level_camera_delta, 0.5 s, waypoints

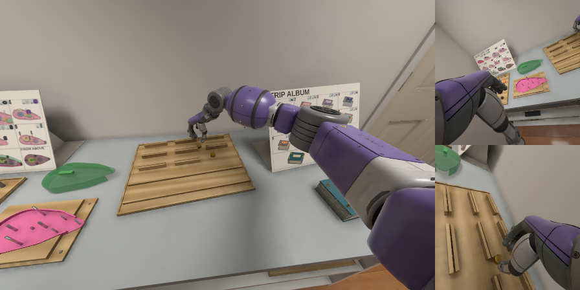R -83 389 534, 0 100 0, -82 0 58, 31, tips 15 24 124, 24 70 125, 6 70 125, -10 40 66. L -423 90 -107, 0 100 0, 49 0 -87, 96, tips 15 12 123, 21 -106 124, 4 -106 125, -13 -107 122. Base. Head -29 39. Camera 451, 0 63 78, 100 0 0

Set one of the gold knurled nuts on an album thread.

R501535502500500500499t500500500i500499500m500499500r500500500 L500500500 B500500500
